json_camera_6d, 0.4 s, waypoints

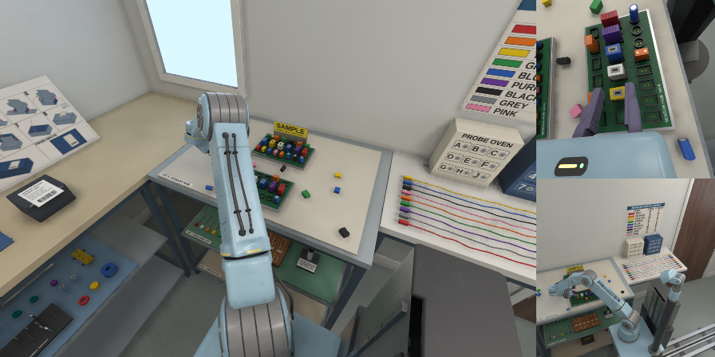R -99 -24 838, 72 68 14, -44 61 -66, 31. Base. Head -63 43. Camera 625, 0 -73 -68
{"arm": {"position": [-0.099, -0.024, 0.838], "rotation": [0.530, -0.410, -0.742, -0.445, 0.610, -0.655], "gripper": 0.031}, "base": [0.000, 0.000, 0.000], "head": [-1.099, 0.751]}

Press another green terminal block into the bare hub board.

{"arm": {"position": [-0.083, -0.035, 0.821], "rotation": [0.575, -0.302, -0.760, -0.453, 0.657, -0.603], "gripper": 0.031}, "base": [0.000, 0.000, 0.000], "head": [-1.098, 0.750]}
